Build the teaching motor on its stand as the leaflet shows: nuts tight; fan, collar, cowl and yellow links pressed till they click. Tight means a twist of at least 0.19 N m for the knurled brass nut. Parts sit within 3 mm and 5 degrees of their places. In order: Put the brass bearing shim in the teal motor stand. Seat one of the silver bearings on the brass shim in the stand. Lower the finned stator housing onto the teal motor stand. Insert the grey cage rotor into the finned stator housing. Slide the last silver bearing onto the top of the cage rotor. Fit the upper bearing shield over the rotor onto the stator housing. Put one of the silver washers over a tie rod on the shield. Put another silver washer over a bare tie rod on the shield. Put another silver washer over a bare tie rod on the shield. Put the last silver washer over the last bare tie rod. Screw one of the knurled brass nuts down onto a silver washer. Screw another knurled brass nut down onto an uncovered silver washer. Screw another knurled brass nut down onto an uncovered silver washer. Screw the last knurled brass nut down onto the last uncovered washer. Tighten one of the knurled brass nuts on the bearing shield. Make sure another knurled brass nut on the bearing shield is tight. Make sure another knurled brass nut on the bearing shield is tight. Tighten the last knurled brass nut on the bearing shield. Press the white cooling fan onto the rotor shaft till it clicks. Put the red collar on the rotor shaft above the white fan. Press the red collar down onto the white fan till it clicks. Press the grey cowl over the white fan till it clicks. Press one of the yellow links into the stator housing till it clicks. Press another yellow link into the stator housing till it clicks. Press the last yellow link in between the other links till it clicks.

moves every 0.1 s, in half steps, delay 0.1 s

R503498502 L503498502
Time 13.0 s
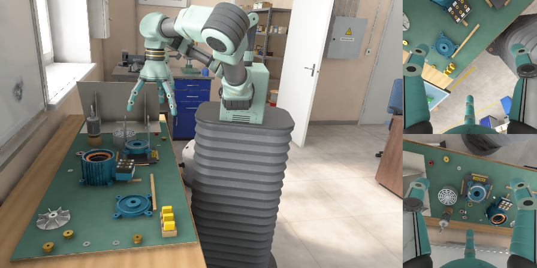C521 R458562551500600500488500401142t500418647i571541647m429541647e469520618 L467566474500600500512500599142t500582647i571459647m429459647e517502424

R503492502 L503492502
R503478502e499482497 L503478502e496480502
R503460502e499464497 L503458502e496462502
R503442502e501446498 L503440502e496444502
R503434502e501440498 L503432502e498440503
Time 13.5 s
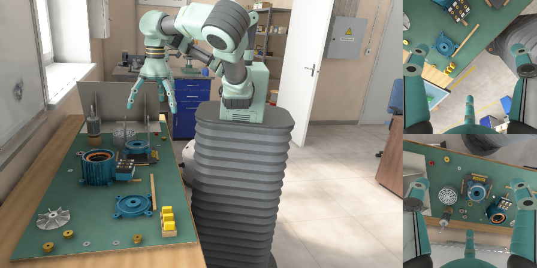C521 R458558551500600500488500401142t500418647i571541647m429541647e469515618 L467561474501600500512500599142t500582647i571459647m429459647e517497425

R503436502e501442498 L503436502e498442503
R503444502e498448499 L502444501e494446501
R503462502e496460499 L502462501e489454498
R502480501
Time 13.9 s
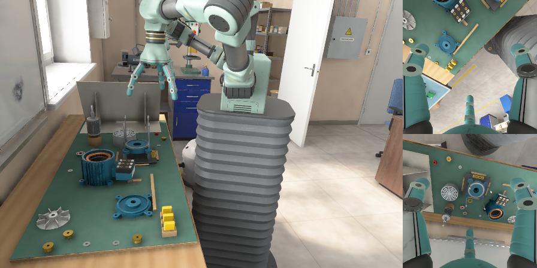C521 R459548551500600500488500401142t500418647i571541647m429541647e469505618 L467551474500600500512500599142t500582647i571459647m429459647e517487425

hold
L503498502
hold
hold
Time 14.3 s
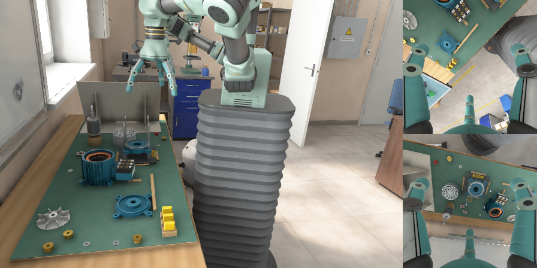C521 R458547551501600500488500401142t500418647i571541647m429541647e469504618 L467550474501600500512500599142t500582647i571459647m429459647e517486424

hold
hold
L503496499
L503496495499498502500
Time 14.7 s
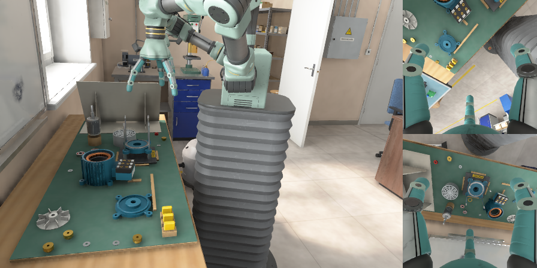C521 R459547551500600500488500401142t500418647i571541647m429541647e469504618 L467550474500600500512500599142t500582647i571459647m429459647e517486424

L505496489499496502500
L508494481501494503500
L508494474501492503500
L510494468501492503500
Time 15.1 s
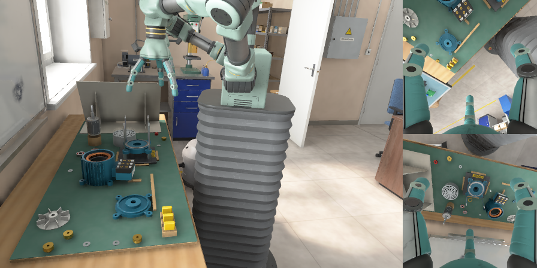C521 R458547551500600500488500401142t500418647i571541647m429541647e469504618 L468550471499600500509500600142t500582647i571459647m429459647e519488422

L511494462501490503500e529516481
L512496457502488504500e535518480
L515498452502486504500
L516502451502486504500
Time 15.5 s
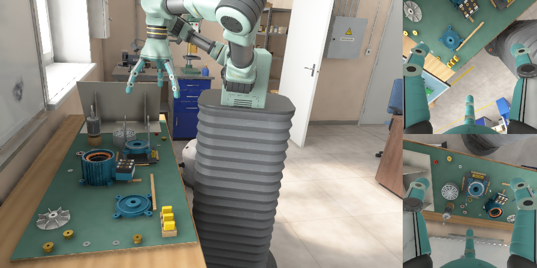C521 R458547551500600500488500401142t500418647i571541647m429541647e469504618 L469549464497600502502498600142t500582647i571459647m429459647e526491418

L517504449502486504500
L520508449505486503500
L521512451506488502500
L521518454508488503500
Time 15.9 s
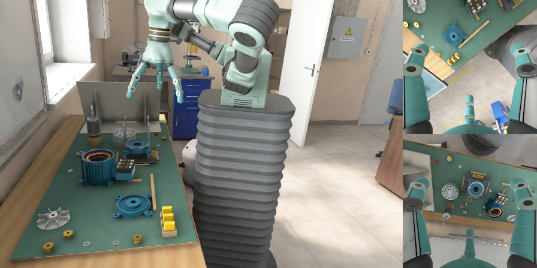C521 R458547551500600500488500401142t500418647i571541647m429541647e469504618 L471551456495600504495496600142t500582647i571459647m429459647e531497414

L519522457507490500500e529560471
L518528462509490501500e521568473
L515532467508492498500e513570473
L512534475508494498500e507570476
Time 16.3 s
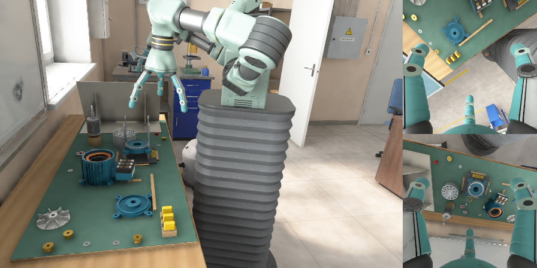C521 R458547551500600500488500401142t500418647i571541647m429541647e469504618 L474555449494599509489490599142t500582647i571459647m429459647e537508409

L508536481508498498500e495572479
L502536489508500498500e488570482
L498536496507504497500e474572485
L493534503507506497500e470568487
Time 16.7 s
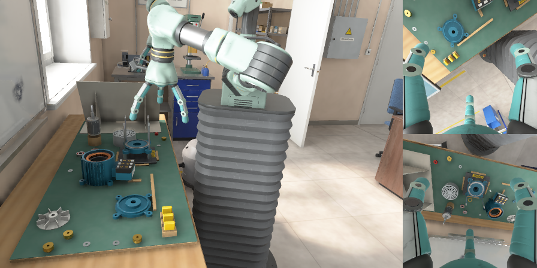C521 R458547551500600500488500401142t500418647i571541647m429541647e469504618 L475562445495599515487484598142t500582647i571459647m429459647e538520405

L489532509505508496500e462568489
L486528514505508496500e456556494
L483524518502510497500e449550497
L481520521499510497500e448542499
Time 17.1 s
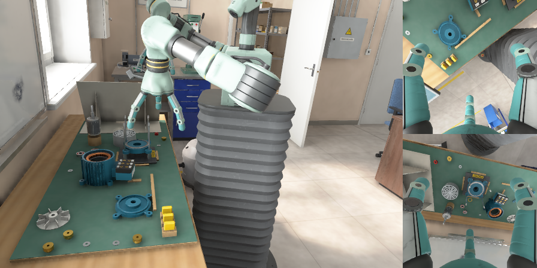C521 R458547551500600500488500401142t500418647i571541647m429541647e469504619 L472567446497598519491481598142t500582647i571459647m429459647e533531403

L478514522497512498500e443534502
L477508523496512499500e442524504
L477504523493514500500
L477500523493512500500
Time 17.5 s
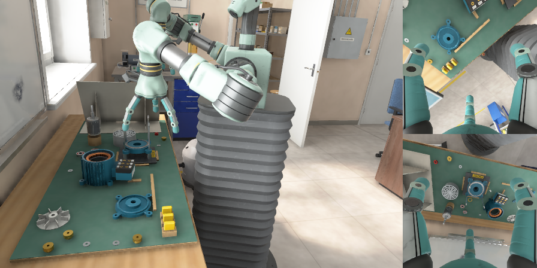C521 R458547551500600500488500401142t500418647i571541647m429541647e469504618 L468570450500598517498483598142t500582647i571459647m429459647e525537404

Re499502497 L477496523490512501500e444504511
L478492522490510501500e449498511
L480488518487510501500e451488515
L482484517487510501500e454484515
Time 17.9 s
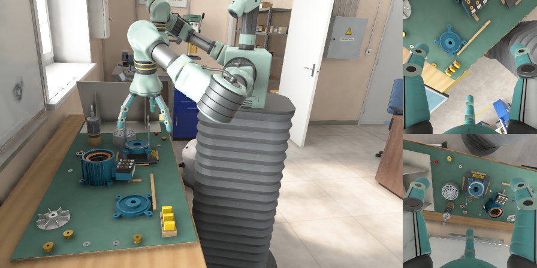C521 R458547551500600500488500401142t500418647i571541647m429541647e469504618 L464570453501599511505489599142t500582647i571459647m429459647e514538406

L486484514489508502500e462484513
L487484513489508502500e469484510
L491486510490506501500e471482511
L490486508490504501500
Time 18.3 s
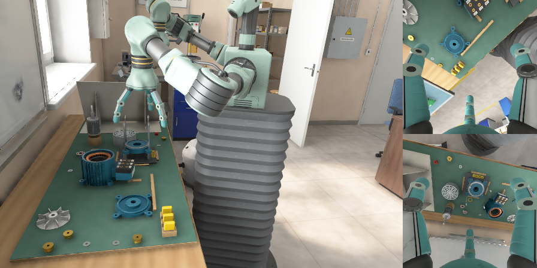C521 R458547551500600500488500401142t500418647i571541647m429541647e469504618 L461568455501600506510494599142t500582647i571459647m429459647e509536407

L493486507493502500500
L494488506494502501500
L497490505496502502500
hold
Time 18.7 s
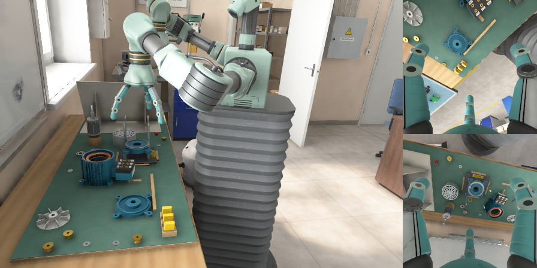C521 R458547551500600500488500401142t500418647i571541647m429541647e469504618 L460567455501600501511499599142t500582647i571459647m429459647e506533409

hold
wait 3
L505494503
hold
hold
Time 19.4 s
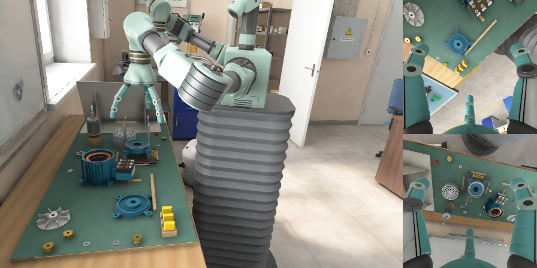C521 R458547551500600500488500401142t500418647i571541647m429541647e469504618 L459566456500600501512499599142t500582647i571459647m429459647e505533409

L504494505
hold
L502496504
hold
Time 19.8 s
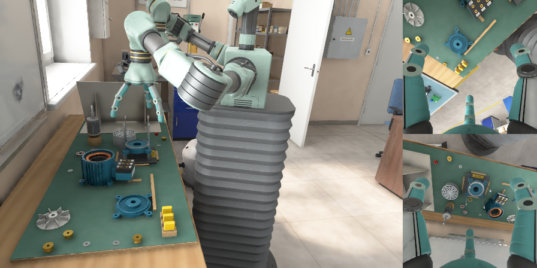C521 R458547551500600500488500401142t500418647i571541647m429541647e469504618 L460566456500600501512499599142t500582647i571459647m429459647e505533409

R498500518500498500500
R490504539500496500500
R481510571500492500500
R473516597500492500500
R465518616499490502500
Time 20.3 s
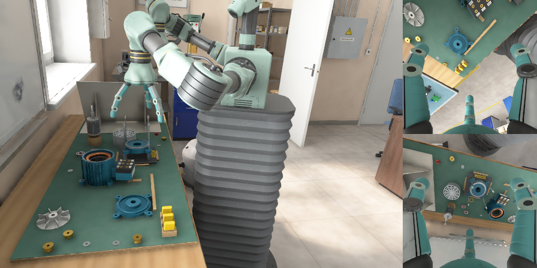C521 R456548558501600500491500400142t500418647i571541647m429541647e470505627 L459566456500600501512499599142t500582647i571459647m429459647e505533409

R461520626500492500500
R459520629500490500500
R459522629500492500500
R459520629502492501500
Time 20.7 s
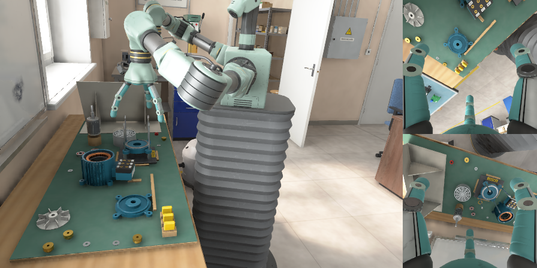C521 R449552579501600500496500400142t500418647i571541647m429541647e477508644 L459566456500600501512499599142t500582647i571459647m429459647e505533409

R461520630502492501500
R461520630502490501500
R461522630500490500500
R459522629500492500500
